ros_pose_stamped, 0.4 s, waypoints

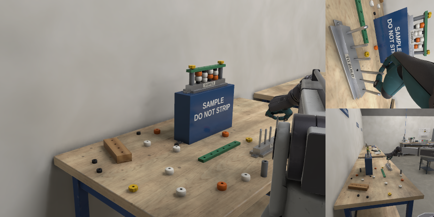R 290 -800 118, 7 -58 -81, 99 12 0, 0, tips 19 38 103, 20 57 103, 7 32 72, -8 29 66, -17 31 59. Base. Camera 37 550 526, 50 -82 -27, -85 -52 0
pose: {position: {x: 0.2904, y: -0.8000, z: 0.1179}, orientation: {x: 0.630, y: 0.714, z: -0.203, w: 0.228}}
gripper: {position: 0.0000}
thumb: {thumb_x: 0.0187, thumb_y: 0.0379, thumb_z: 0.1034}
index: {index_x: 0.0196, index_y: 0.0568, index_z: 0.1032}
middle: {middle_x: 0.0067, middle_y: 0.0324, middle_z: 0.0723}
ring: {ring_x: -0.0083, ring_y: 0.0294, ring_z: 0.0662}
little: {little_x: -0.0172, little_y: 0.0311, little_z: 0.0586}
base: {forward: 0.0000, left: 0.0000, turn_left: 0.000}

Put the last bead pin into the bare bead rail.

pose: {position: {x: 0.2970, y: -0.8019, z: 0.1011}, orientation: {x: 0.630, y: 0.714, z: -0.203, w: 0.228}}
gripper: {position: 0.0006}
thumb: {thumb_x: 0.0195, thumb_y: 0.0420, thumb_z: 0.1013}
index: {index_x: 0.0201, index_y: 0.0538, index_z: 0.1016}
middle: {middle_x: 0.0067, middle_y: 0.0323, middle_z: 0.0721}
ring: {ring_x: -0.0088, ring_y: 0.0298, ring_z: 0.0645}
little: {little_x: -0.0161, little_y: 0.0306, little_z: 0.0604}
